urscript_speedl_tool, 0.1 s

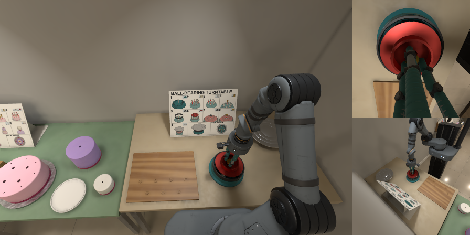R 277 772 414, 0 100 0, 78 0 -62, 28. Base. Camera 879, 0 73 68, 100 0 0

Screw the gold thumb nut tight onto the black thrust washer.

speedl(in_tool([0.000, 0.000, 0.000, 0.00, 0.00, 1.87]), a=5)
rq_move(217)
set_base([0.000, 0.000, 0.00])
